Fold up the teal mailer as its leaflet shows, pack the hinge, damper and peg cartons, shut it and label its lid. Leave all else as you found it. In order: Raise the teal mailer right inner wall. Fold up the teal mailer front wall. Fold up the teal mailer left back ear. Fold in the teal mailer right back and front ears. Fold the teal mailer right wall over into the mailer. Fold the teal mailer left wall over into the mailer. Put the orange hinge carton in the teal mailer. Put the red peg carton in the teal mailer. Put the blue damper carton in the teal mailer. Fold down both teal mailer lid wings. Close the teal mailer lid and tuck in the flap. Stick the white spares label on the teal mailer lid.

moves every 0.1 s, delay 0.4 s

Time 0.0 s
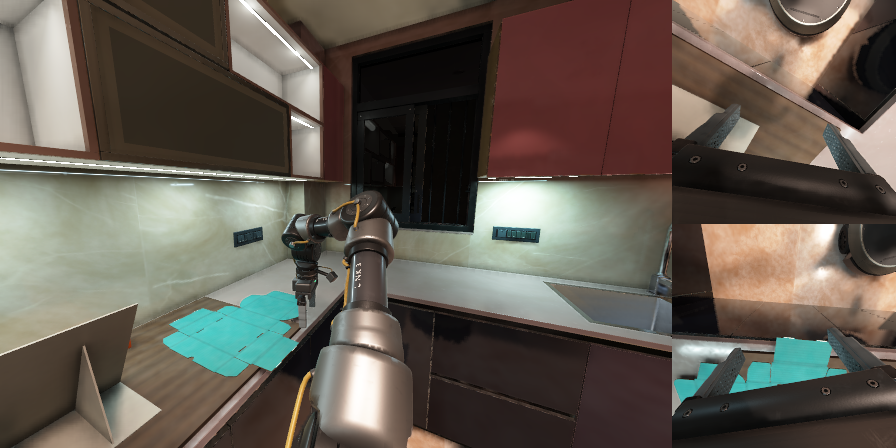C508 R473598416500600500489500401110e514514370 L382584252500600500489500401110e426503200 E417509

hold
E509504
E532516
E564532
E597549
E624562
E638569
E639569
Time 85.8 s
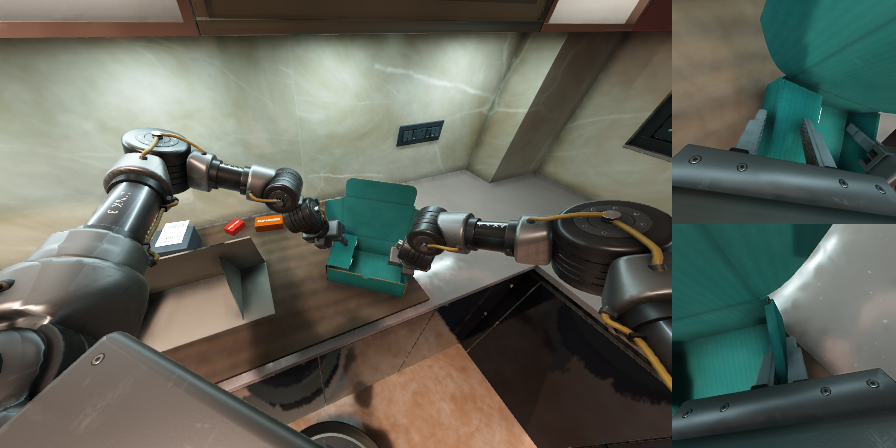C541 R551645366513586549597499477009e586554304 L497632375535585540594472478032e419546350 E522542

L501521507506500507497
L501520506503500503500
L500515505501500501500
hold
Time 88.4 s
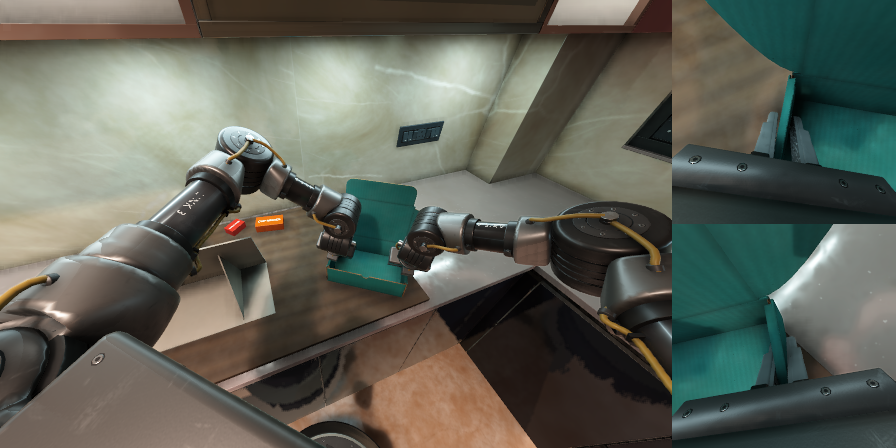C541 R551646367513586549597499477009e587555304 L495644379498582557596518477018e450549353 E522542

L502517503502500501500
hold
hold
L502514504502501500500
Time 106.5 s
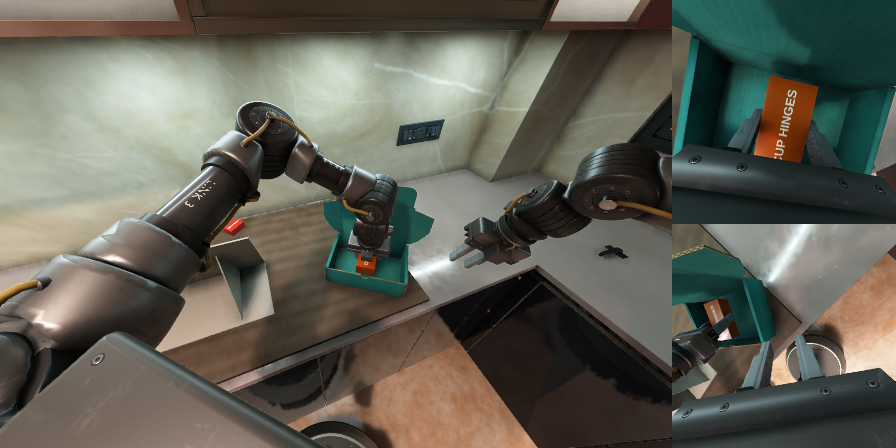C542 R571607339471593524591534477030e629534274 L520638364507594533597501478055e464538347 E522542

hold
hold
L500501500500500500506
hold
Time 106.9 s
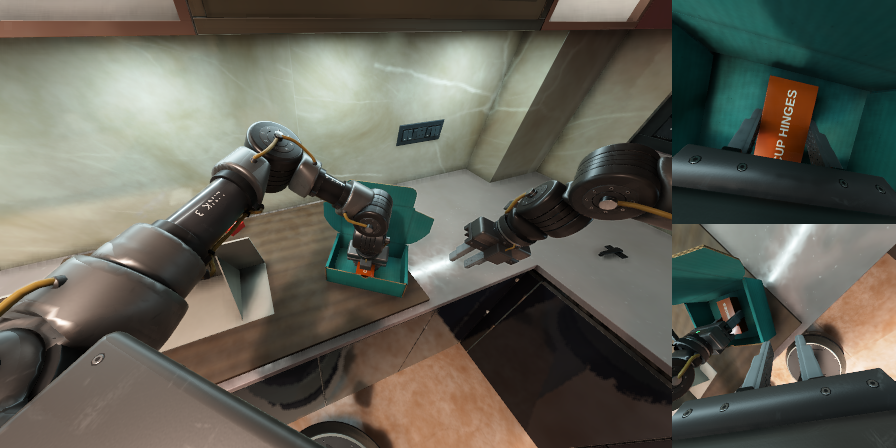C542 R571607339471593524591534477030e629534275 L520646364508594533597500478055e465546348 E522542

hold
hold
L500497500
L500493499
L499484499
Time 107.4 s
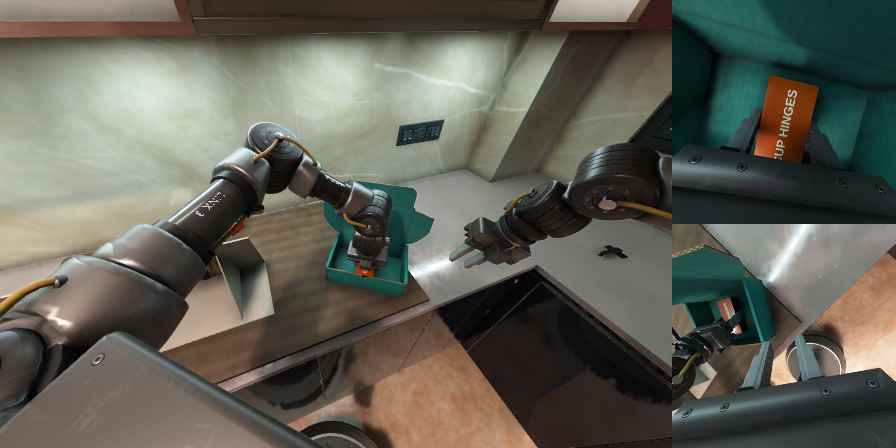C542 R571607339471593524591534477030e629534275 L520646365508594533597500478061e465546348 E522542

L499473498e498477498
L499460498
L499451497
L493452500501501496500
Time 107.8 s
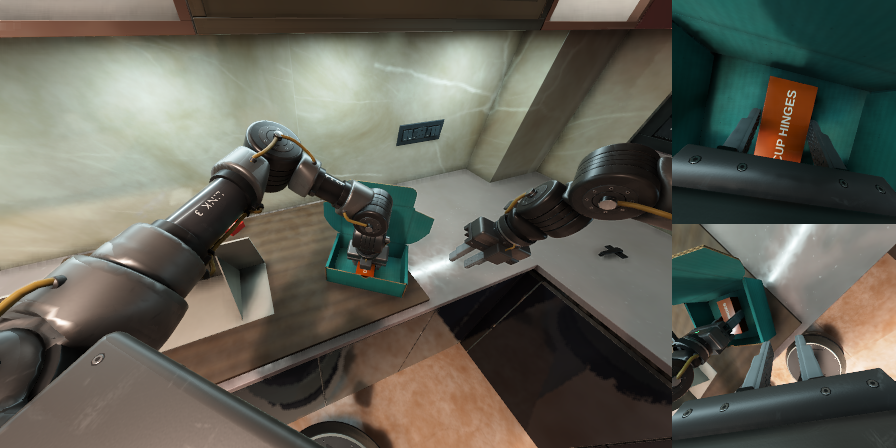C542 R571607339471593524591534477030e629534275 L520645364508594533597500478061e465546348 E522542

L481458507502502489500
L467474514503503482500
L454494520504504476500
L447506522505505475500e380536497
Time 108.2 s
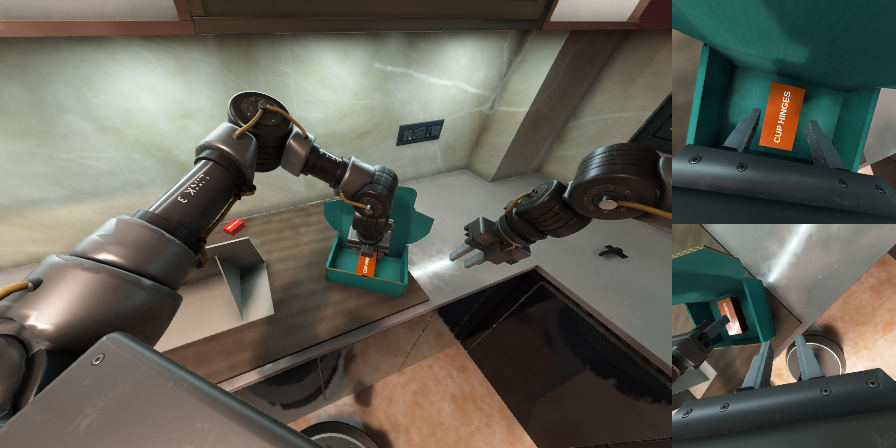C542 R571607339471593524591534477030e629534275 L520628364508594534597499477061e463534347 E522542

L443507523505504477500e382541482
L442502522506504483500e397536470
L441498521506503489500e414527463
L441493520506502495500e434515463
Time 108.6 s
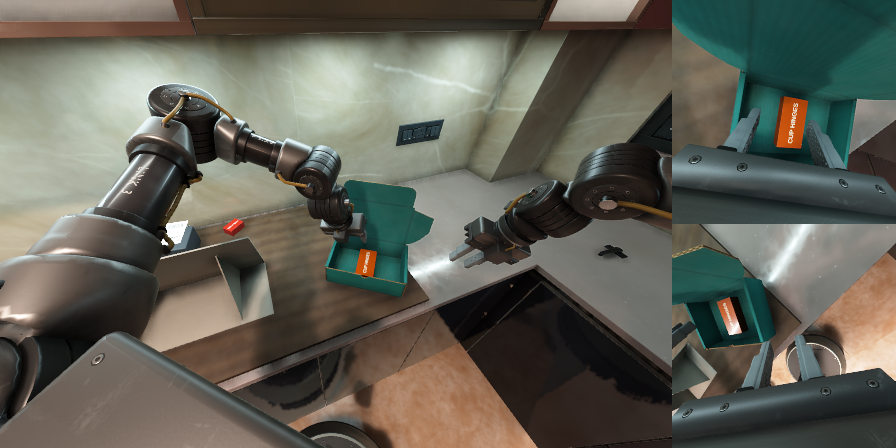C542 R571607339471593524591534477030e629534275 L505620369534586538593475472061e432532349 E522542

L439490521505501501500e450503466
L439487521504501507500
L438487520502501511500
L438487520501500514500
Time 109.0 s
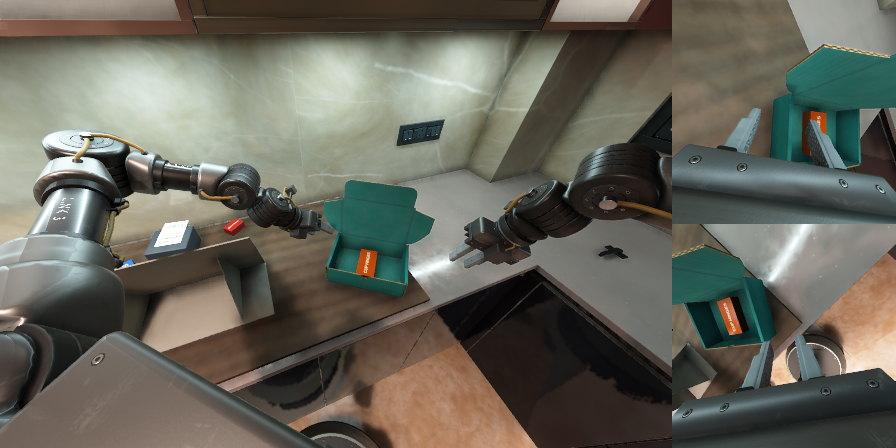C542 R571607339471593524591534477030e629534275 L482620378553573542584459465061e391545338 E522542

L438489520500500515500
L437493521499501515500e491490489
L437499522498501515500
L436504524497501514500
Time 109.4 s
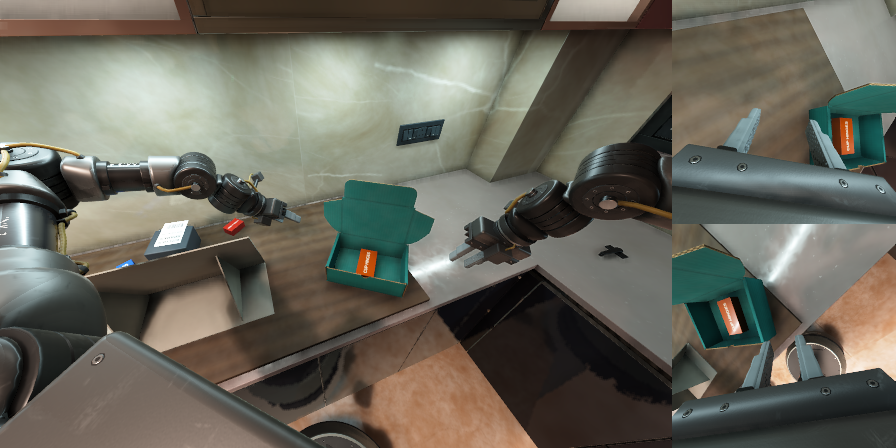C542 R571607339471593524591534477030e629534275 L452614386544578545588472462061e371545322 E522542

L437509523495502513500
L440514523494502511500
L443518522494502510500
L452521519495502509500
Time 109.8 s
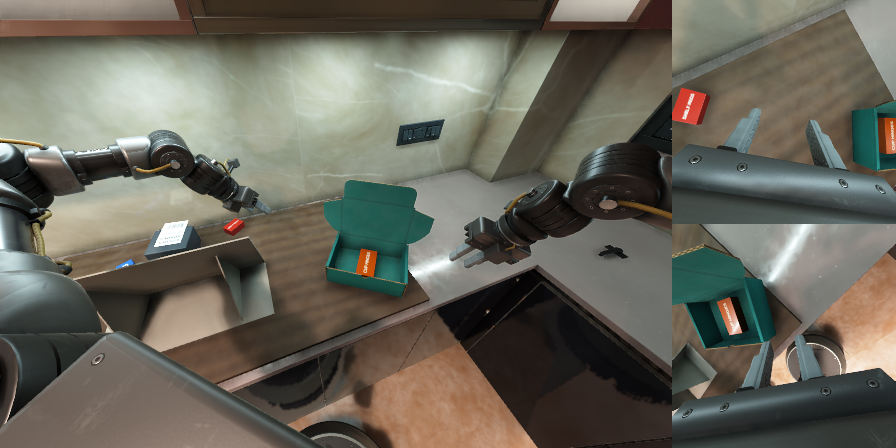C542 R571607339471593524591534477030e629534275 L430613394531585543591487461061e368542319 E522542

L462525515495502507500
L475526510497501504500
L488525505499500502500
L497518501
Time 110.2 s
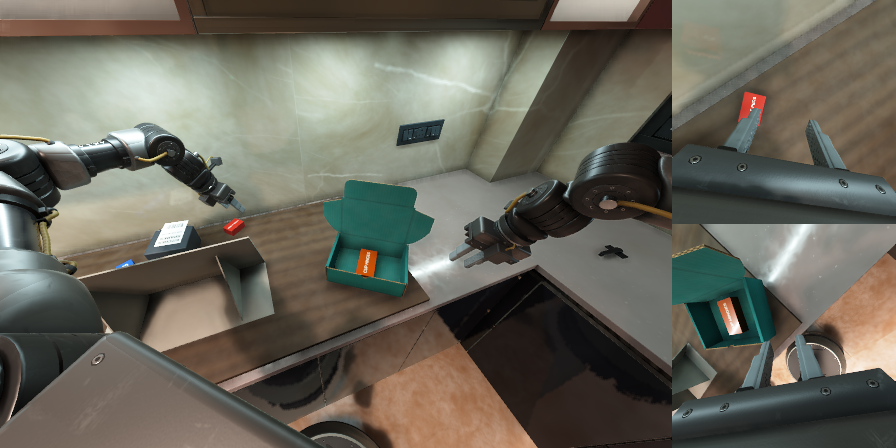C542 R571607339471593524591534477030e629534275 L403620403518592534591497458061e371543322 E522542

L500508500500500501500
hold
hold
hold
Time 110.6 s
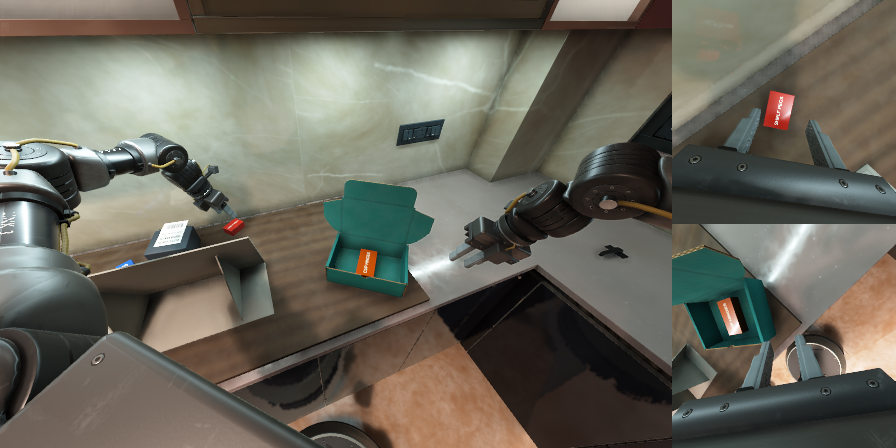C542 R571607339471593524591534477030e629534274 L396629405516594531590499457061e374545325 E522542

L499513502500499500503
L499525505
L500533506
L501532506
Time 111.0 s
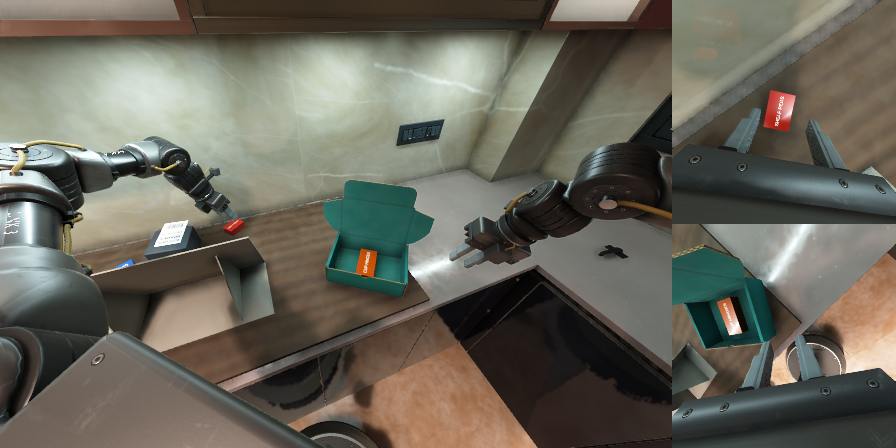C542 R571607339471593524591534477030e629534275 L396630405515594531590500457061e374546326 E522542

L501527504
L501519502
L501510500
hold
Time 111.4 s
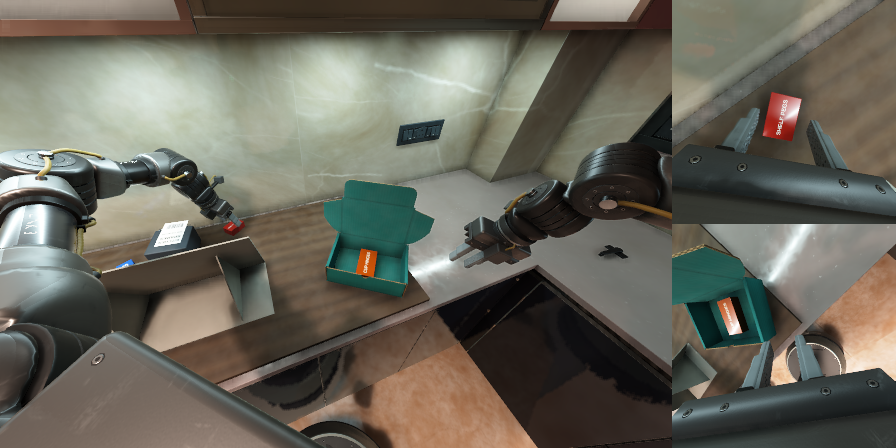C542 R571607339471593524591534477030e629534275 L396640407515594531591500457064e377550328 E522542

L500500500
hold
hold
L501500500500500500478
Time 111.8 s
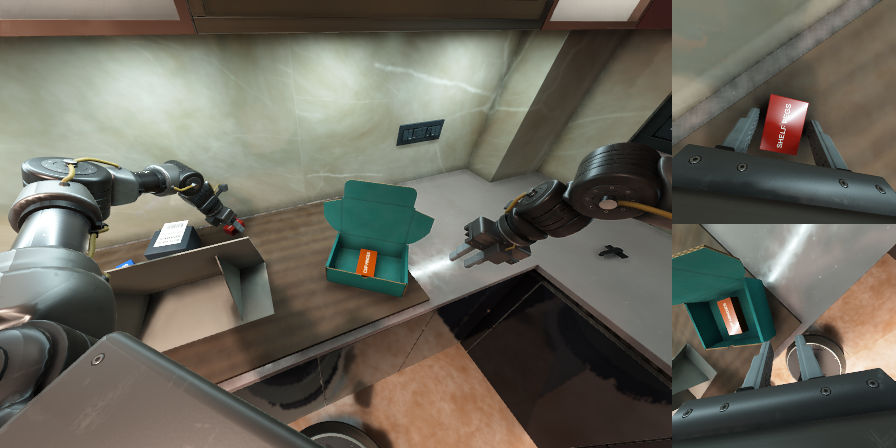C542 R571607339471593524591534477030e629534275 L396647408515594531591500457064e379554331 E522542

hold
hold
hold
hold
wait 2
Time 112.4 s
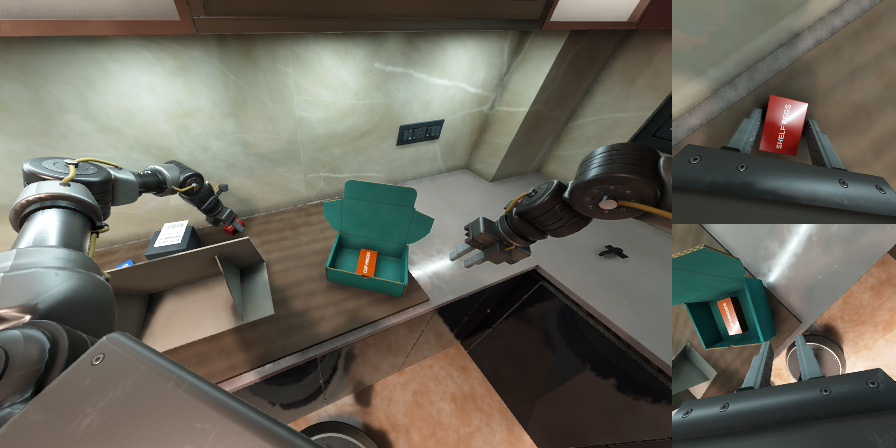C542 R571607339471593524591534477030e629534275 L397647408515594531591500458044e380554331 E522542

hold
L500498500500500500497
L500494500
L500486500
L500477499
L500465499
L502457498
L513456493500500499500
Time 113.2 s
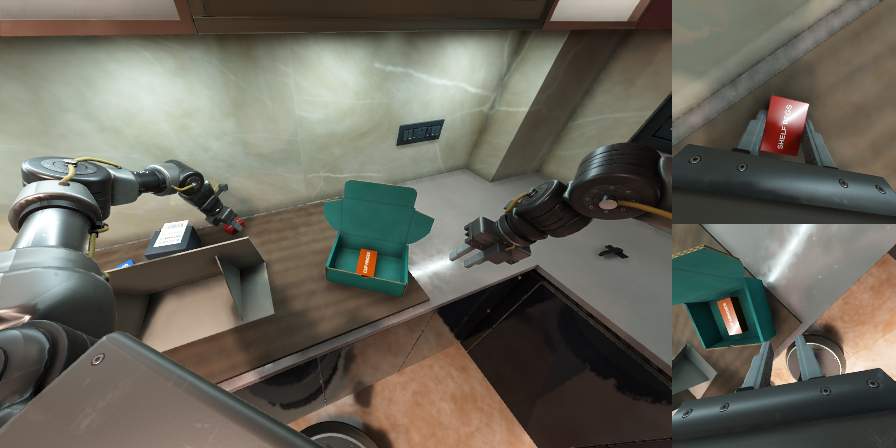C542 R571607339471593524591534477030e629534275 L397646408515594531591500458043e379553330 E522542

L528461485
L544476477499501498500
L554491472498501497500
L559500469498501496500e503496502
